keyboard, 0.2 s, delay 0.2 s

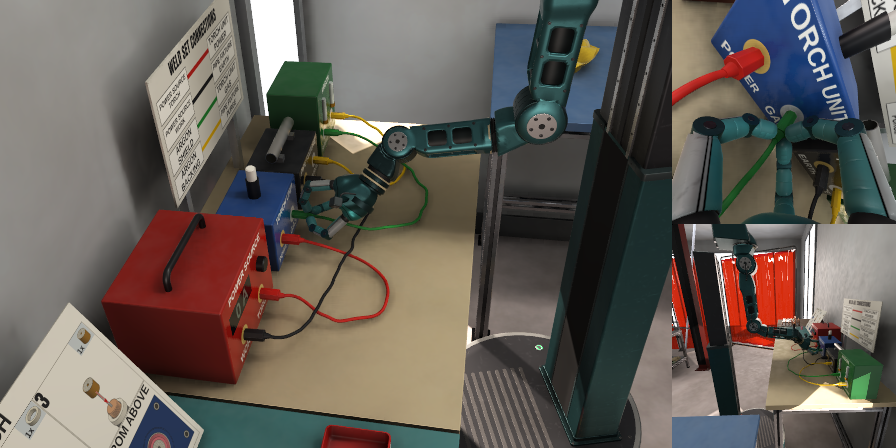R -110 893 1153, -86 48 17, -7 -44 89, 12, tips 0 -18 135, 9 5 134, -12 7 136. Base. Camera 943, -3 62 78, 100 5 0

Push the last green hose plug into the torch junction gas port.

> d12 r20 s2 k1 l2 z20 thumb 0 -6 1 index 9 5 1 middle -7 5 1
